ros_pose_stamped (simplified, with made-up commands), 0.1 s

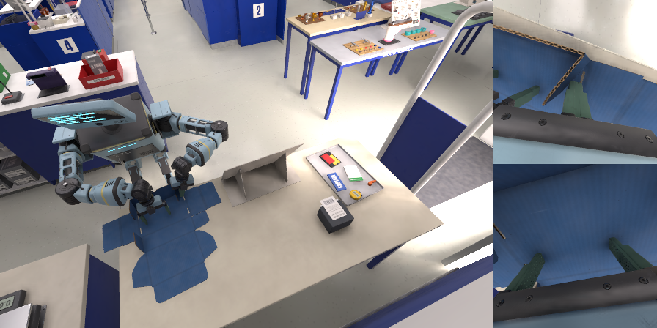R 552 72 16, 18 2 -98, -9 100 0, 110. L 482 219 43, 6 -28 -96, -9 95 -29, 0. Base. Camera 1247 353 1065, -62 20 -76, 36 93 -5
right_pose: {position: {x: 0.5522, y: 0.0721, z: 0.0162}, orientation: {x: -0.047, y: 0.995, z: 0.004, w: 0.089}}
right_gripper: {position: 0.1097}
left_pose: {position: {x: 0.4819, y: 0.2188, z: 0.0433}, orientation: {x: -0.047, y: 0.988, z: -0.145, w: 0.025}}
left_gripper: {position: 0.0000}
base: {forward: 0.0000, left: 0.0000, turn_left: 0.000}

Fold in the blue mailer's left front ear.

right_pose: {position: {x: 0.5518, y: 0.0713, z: 0.0014}, orientation: {x: -0.047, y: 0.995, z: 0.003, w: 0.084}}
right_gripper: {position: 0.1100}
left_pose: {position: {x: 0.4746, y: 0.2015, z: 0.0380}, orientation: {x: -0.041, y: 0.990, z: -0.132, w: -0.011}}
left_gripper: {position: 0.0001}
base: {forward: 0.0000, left: 0.0001, turn_left: 0.000}
